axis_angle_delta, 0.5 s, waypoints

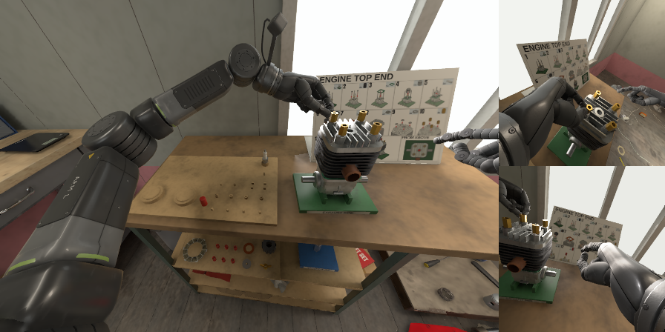R 529 -192 178, 29 48 -82, 92 9 38, 0, tips 33 78 94, 29 110 121, 5 40 64, -10 38 59, -22 37 55. L 590 40 243, -29 -76 -57, -93 36 0, 0, tips 14 -41 121, 17 -53 123, 6 -43 67, -10 -42 58, -21 -40 53. Base. Head 25 30. Camera 170 38 409, 68 37 -64, 41 -91 -8

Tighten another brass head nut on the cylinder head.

right position: -0.1 -0.1 0.0; thumb: 0.0 0.1 0.1; index: 0.0 0.0 0.0; middle: 0.0 0.0 0.1; ring: 0.0 -0.1 0.0; little: 0.0 0.0 0.0
left position: -0.1 -0.1 0.2; rotation: 0.08 -0.95 -0.30 0.1; gripper: 1.6; thumb: 0.0 1.6 0.3; index: -0.2 -1.7 0.2; middle: 0.0 0.0 0.8; ring: 0.0 0.1 0.5; little: 0.0 0.1 0.7
base: 0.0 0.0 0.0
